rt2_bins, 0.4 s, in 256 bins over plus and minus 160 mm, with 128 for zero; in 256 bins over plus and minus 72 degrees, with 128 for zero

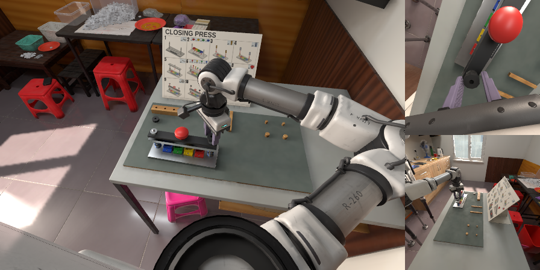R 617 104 930, 0 0 -100, 68 73 0, 35. Base. Camera 243 22 1414, 60 18 -78, 29 -96 0

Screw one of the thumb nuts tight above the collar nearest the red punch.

0 128 128 127 128 128 211 173 128 128 128
